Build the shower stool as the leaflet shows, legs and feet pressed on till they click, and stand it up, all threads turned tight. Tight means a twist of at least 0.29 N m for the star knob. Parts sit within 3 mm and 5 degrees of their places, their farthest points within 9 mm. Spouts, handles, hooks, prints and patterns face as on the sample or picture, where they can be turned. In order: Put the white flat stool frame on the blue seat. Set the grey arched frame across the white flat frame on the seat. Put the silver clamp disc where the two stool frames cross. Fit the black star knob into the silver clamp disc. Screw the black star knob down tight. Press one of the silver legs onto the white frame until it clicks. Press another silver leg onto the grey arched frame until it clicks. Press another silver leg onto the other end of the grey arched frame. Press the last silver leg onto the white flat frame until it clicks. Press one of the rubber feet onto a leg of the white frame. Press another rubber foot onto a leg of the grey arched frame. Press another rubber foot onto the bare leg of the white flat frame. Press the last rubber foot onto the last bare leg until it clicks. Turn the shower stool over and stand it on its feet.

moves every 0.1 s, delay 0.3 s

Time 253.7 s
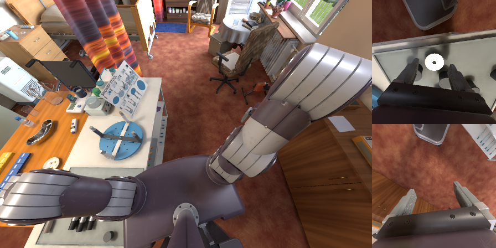C560 R582637325500600500426501567094e547534287 L413725250500600499468499405074e388603252

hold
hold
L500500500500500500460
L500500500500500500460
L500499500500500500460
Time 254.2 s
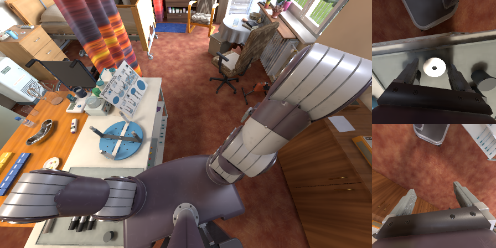C560 R582637325500600500426501567094e547534287 L413729250500600499468499405074e388607252

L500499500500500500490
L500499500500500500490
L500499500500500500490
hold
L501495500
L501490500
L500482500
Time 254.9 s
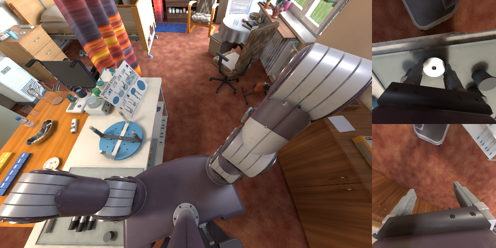C560 R582637325500600500426501567094e547534287 L413729250500600499468499405050e388607252

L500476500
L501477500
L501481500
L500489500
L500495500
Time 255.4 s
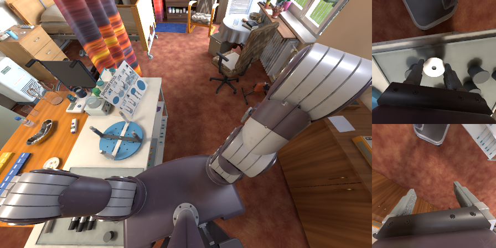C560 R582637325500600500426501567094e548534287 L413722250500600499468499405050e388600252

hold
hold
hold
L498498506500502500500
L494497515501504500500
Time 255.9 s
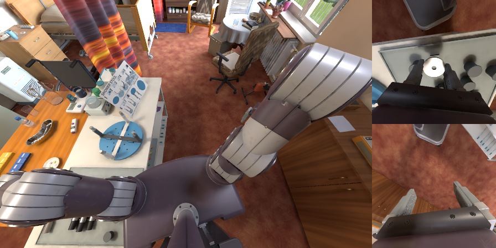C560 R582637325500600500426501567094e547534287 L413717250500600499468499405050e389594252

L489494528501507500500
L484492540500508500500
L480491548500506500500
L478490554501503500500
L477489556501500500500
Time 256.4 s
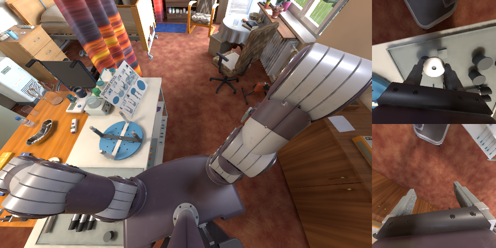C560 R582636325500600500426501567094e547534287 L410715259500600499461499408050e390592262

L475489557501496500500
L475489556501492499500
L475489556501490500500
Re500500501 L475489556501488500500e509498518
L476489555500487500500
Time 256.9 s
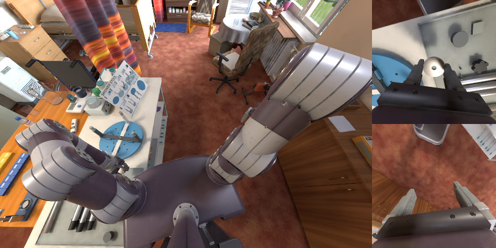C560 R582637325500600500426501567094e547534286 L397710288500600499461499408050e399584285

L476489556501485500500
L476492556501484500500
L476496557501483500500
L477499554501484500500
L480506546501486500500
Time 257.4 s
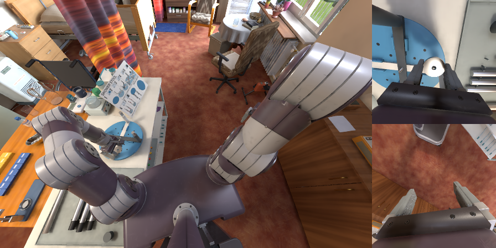C560 R582637325500600499426501567094e547534286 L384705318501600499485499401050e402583296

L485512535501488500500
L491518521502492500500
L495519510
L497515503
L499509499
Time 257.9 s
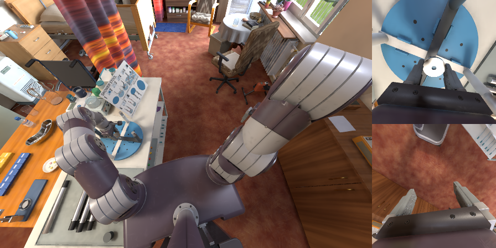C560 R582637325500600499426501567094e548534286 L373710344502600499512499401050e401600307

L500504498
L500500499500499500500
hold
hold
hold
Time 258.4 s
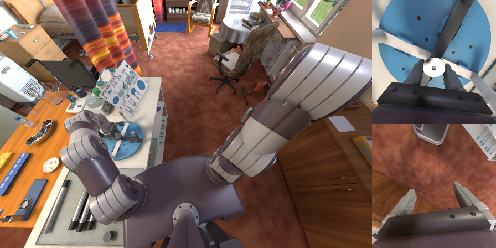C560 R582636325500600499426501567094e548534286 L373715345502600500513500401050e400605308

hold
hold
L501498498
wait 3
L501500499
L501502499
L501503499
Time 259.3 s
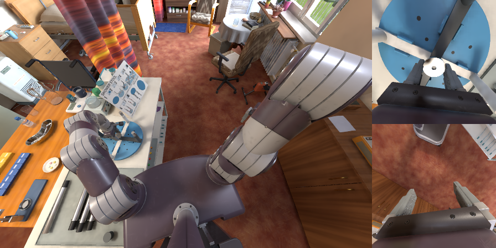C560 R582636325500600499426501567094e548534286 L373715345502600500514500401050e400605308

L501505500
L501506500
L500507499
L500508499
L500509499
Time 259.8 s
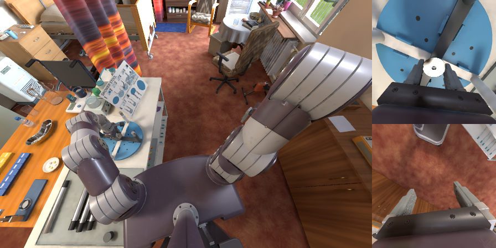C560 R582636325500600499426501567094e548534286 L373717345502600500514500401050e400607308

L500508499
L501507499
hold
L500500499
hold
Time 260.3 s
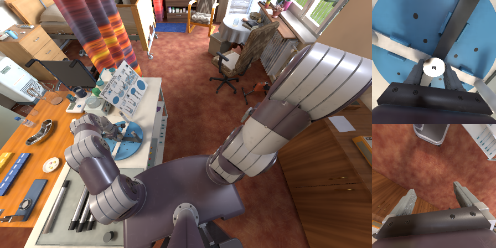C560 R582636325500600499426501567094e548534286 L373723345502600500514500401050e400612308

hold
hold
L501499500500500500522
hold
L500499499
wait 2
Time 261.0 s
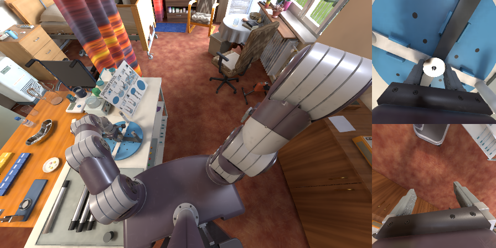C560 R582636325500600499426501567094e548534286 L373723345502600500514500401071e400613308

L501498499
L501494499
L500488498
L502480494500502500500
L506473487500504500500
L512468477500507500497
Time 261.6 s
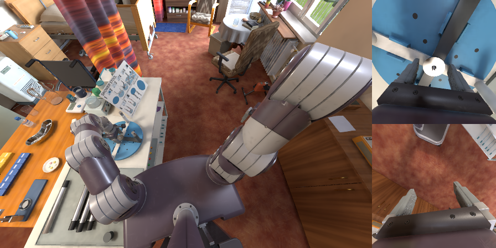C560 R582636325500600499426501567094e548534286 L373722345502600500514500401072e400612308

L518467466500510501500
L522468459499512500500
L525470455499513500500
L526472454499513500500
L526473452498514500500
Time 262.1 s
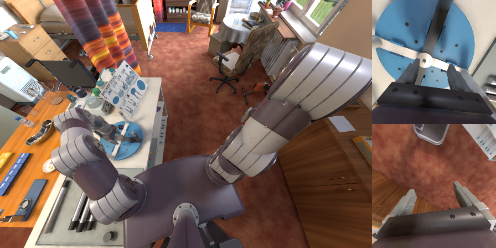C560 R582637325500600499426501567094e548534286 L378708335500600501504501400069e402593304

L524476450498513500500
L521480446499510499500
L517485442499507499500
L512492440
L509497438499499500500
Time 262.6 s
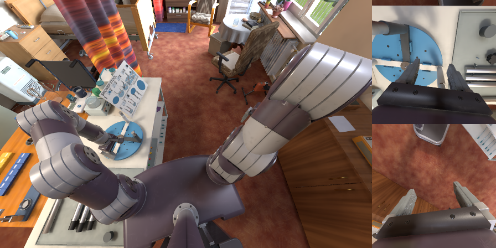C560 R582637325500600499426501567094e547534286 L391693311499600500479500402069e408571291

Re500499500 L507499437499496500500e500495459
L504501440499493500500e499499458
L501503443499491499500e494502460
L494509449499491499500
L482516455499493500500
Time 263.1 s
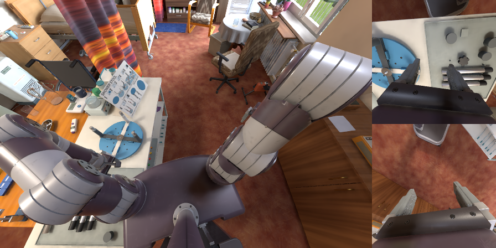C560 R582636325500600499426501567094e548534287 L397689276499600500477500403069e407562268

L473524463499496500500
L467531472499500500500
L467533480499502500500
L474529487499502501500
L484521492
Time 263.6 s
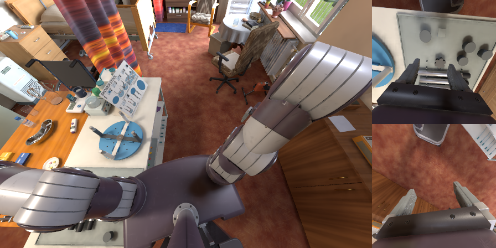C560 R582636325500600500426500567094e547533287 L390698253500600501489501401069e394573251

L492513496499501501500
L497506499
hold
hold
hold
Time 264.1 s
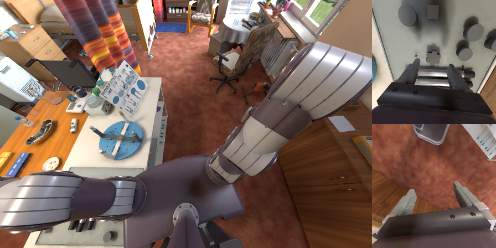C560 R582636325500600500426501567094e548533287 L382710247500600500486500401069e390583248

hold
hold
L500500500
hold
L500500501
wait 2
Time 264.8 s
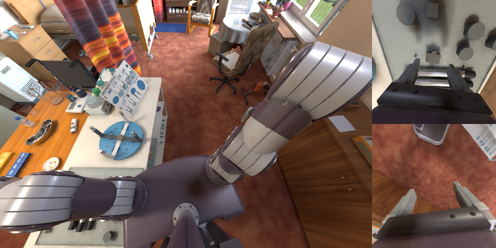C560 R582636325500600500426501567094e547533287 L381711247500600500486500401069e391584248

hold
L500504500
L501510501
L501518501501499500500
L500523502
L500524501
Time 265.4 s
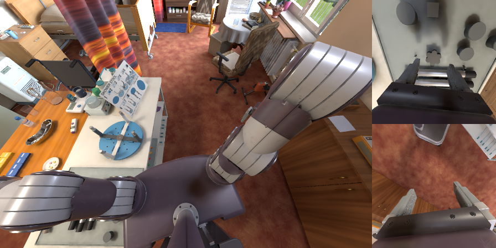C560 R582636325500600500426501567094e547533287 L381712248500600500486500401069e390586248

L500520501
L501516500
L500512500
L500507500
hold
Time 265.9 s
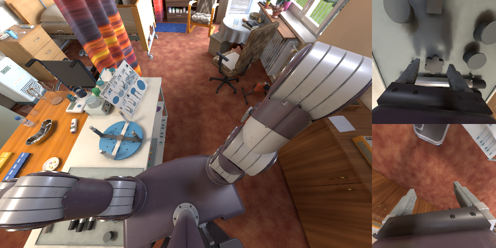C560 R582636325500600500426501567094e548533287 L381724248500600501487501401069e389598248

L500500500
hold
hold
L501499500500500500460
L500499500500500500460
L500500500500500500460
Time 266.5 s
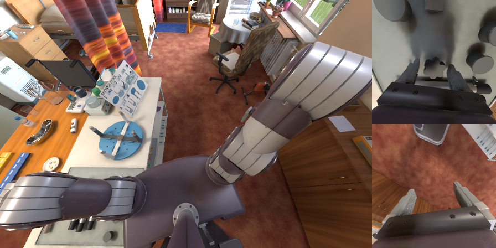C560 R582636325500600500426501567094e547533287 L381727248500600501487501401069e389600248

L500500500500500500490
L501500500500500500490
L501500500500500500490
L501499500
L501495500
L500490500
L500482500
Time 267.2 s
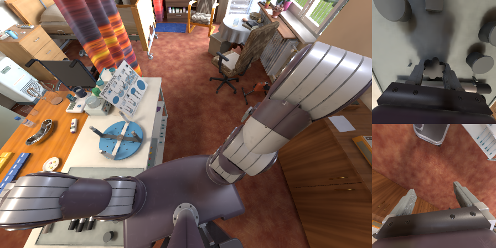C560 R582636325500600500426501567094e547533287 L381727248500600501487501401046e389600248

L501476500
L501477500
L501482500
L501489500
L500494500
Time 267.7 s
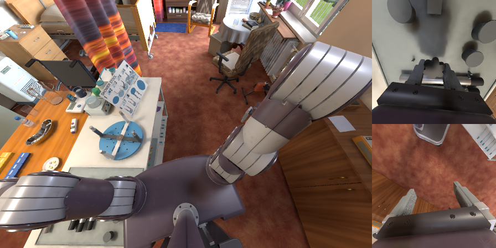C560 R582636325500600500426501567094e547533287 L381719248500600501487501401046e389593248

hold
hold
hold
hold
L503497506500497500500
L506494513499494500500
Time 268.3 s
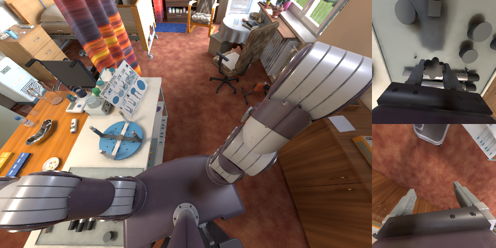C560 R582636325500600500426501567094e548533287 L381715248500600501487501401046e389588248

L511489523499490500500
L518484533500486500500
L523480542501482500500
Re500499500 L524479547501480500500e522480535
L522480551501478500500e525482535
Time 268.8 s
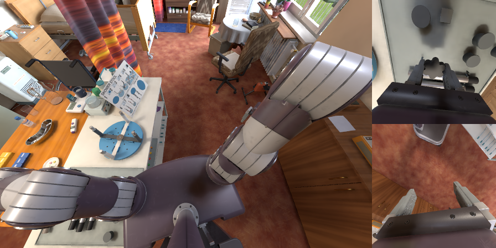C560 R582636325500600500426501567094e548533287 L384711256500600499498499400046e395586253

L518482553501477499500e523486534
L508486554501475499500e516492530
L499491554501472499500
L490495551501470499500
L484498550502469499500
